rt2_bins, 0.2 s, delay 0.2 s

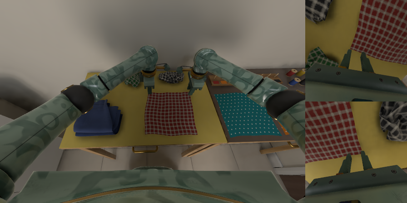R 544 -208 802, 0 0 -100, 100 0 0, 29. L 542 15 815, 0 -1 -100, -100 -3 0, 29. Base. Head 0 58. Camera 157 0 1305, 53 0 -85, 0 -100 0

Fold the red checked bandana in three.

0 128 128 123 128 128 128 187 128 129 117 128 128 128 187 128 128 128 128 128
